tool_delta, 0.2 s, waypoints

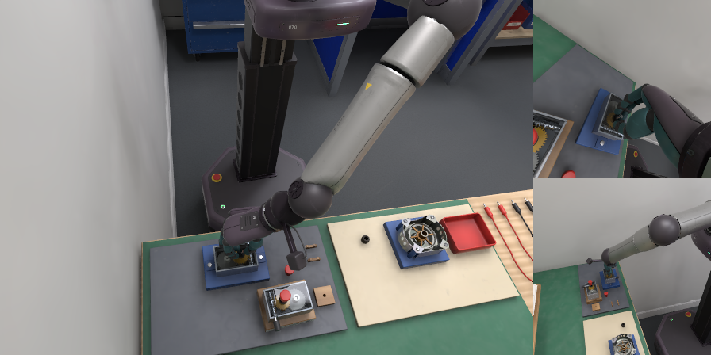R 7 717 279, 0 100 0, -100 0 -6, 9, tips 15 32 125, 24 57 126, 7 54 124, -10 42 57, -22 41 52. Camera 803, 7 83 55, 100 -9 0

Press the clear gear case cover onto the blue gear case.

R500500498500500500491t502516496i498490496m500497498r499501499l500501499
